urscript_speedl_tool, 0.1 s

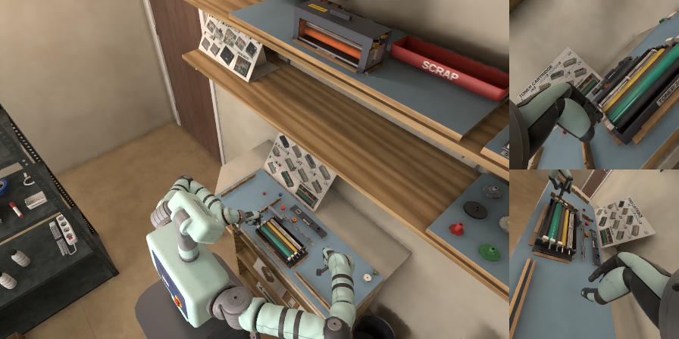R 262 1266 611, 1 100 0, -7 0 100, 7, tips 13 26 104, 13 54 106, 5 36 62. L -15 1336 853, 34 94 8, -82 33 -47, 0, tips 18 -37 68, 15 -38 104, 5 -36 63. Base. Camera 1418, -2 74 67, 100 3 0

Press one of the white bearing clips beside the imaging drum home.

speedl(in_tool([0.000, 0.000, 0.000, 0.00, 0.00, 0.00]), a=5) # right
rq_move(232) # right
set_thumb([0.000, 0.000, 0.000]) # right
set_index([0.000, 0.000, 0.000]) # right
set_middle([0.000, 0.000, 0.000]) # right
speedl(in_tool([-0.009, -0.004, 0.032, 0.00, 0.00, 0.00]), a=5) # left
rq_move(255) # left
set_thumb([0.000, 0.000, 0.000]) # left
set_index([0.000, 0.000, 0.000]) # left
set_middle([0.000, 0.000, 0.000]) # left
set_base([0.000, 0.000, 0.00])
